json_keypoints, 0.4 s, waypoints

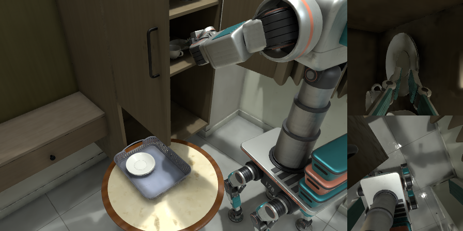R 329 -218 1110, 0 0 -100, 0 -100 0, 144. L 834 134 890, 86 0 -52, -52 0 -86, 15. Camera -497 954 1588, 68 -37 -63, -48 -88 0
{"right": {"points": [329.6, -217.7, 1230.2, 329.4, -135.7, 1110.3, 329.4, -299.6, 1110.2]}, "left": {"points": [731.6, 134.4, 951.9, 825.4, 134.4, 875.0, 843.5, 134.4, 905.0]}}

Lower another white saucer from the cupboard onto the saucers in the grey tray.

{"right": {"points": [329.8, -218.1, 1229.1, 329.6, -136.0, 1109.2, 329.6, -300.0, 1109.1]}, "left": {"points": [705.9, 126.8, 933.2, 806.1, 126.9, 864.9, 821.4, 126.9, 896.4]}}
